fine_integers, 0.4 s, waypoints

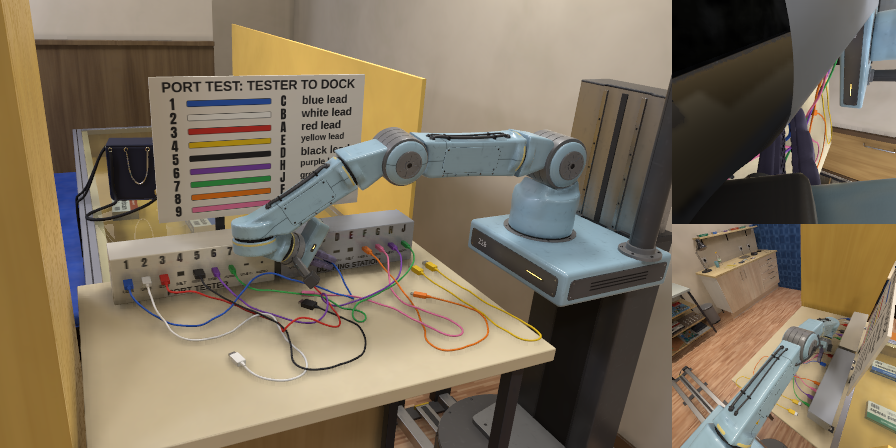R 592 -50 53, -87 -9 -49, -49 1 87, 6. Base. Camera 1057 973 599, -39 -84 -38, -91 41 5
59182,-5013,5331,15919,-15147,-8318,558,0,0,0

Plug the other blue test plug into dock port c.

59154,-5982,5199,15918,-15149,-8319,0,-1,-5,-3
